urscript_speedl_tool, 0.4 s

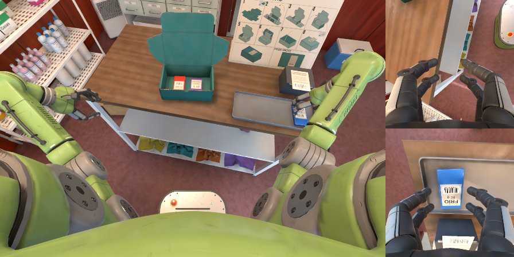R 479 575 379, 3 99 10, -99 1 15, 68, tips 19 -43 146, 18 42 147, -18 42 146, -18 -42 146. L -403 550 379, 37 86 35, 0 38 -93, 44, tips 19 29 146, 18 -30 147, -18 -30 146, -18 29 146. Base. Head 0 63. Camera 626, 0 89 45, 100 0 0

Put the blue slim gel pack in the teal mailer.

speedl(in_tool([0.007, 0.004, 0.073, 0.00, 0.00, 0.00]), a=5) # right
rq_move(116) # right
set_thumb([0.000, 0.000, 0.000]) # right
set_index([0.000, 0.000, 0.000]) # right
set_middle([0.000, 0.000, 0.000]) # right
set_ring([0.000, 0.000, 0.000]) # right
speedl(in_tool([0.000, 0.000, 0.000, 0.00, 0.00, 0.00]), a=5) # left
rq_move(166) # left
set_thumb([0.000, 0.000, 0.000]) # left
set_index([0.000, 0.000, 0.000]) # left
set_middle([0.000, 0.000, 0.000]) # left
set_ring([0.000, 0.000, 0.000]) # left
set_base([0.000, 0.000, 0.000])
set_head([0.00, 0.00])
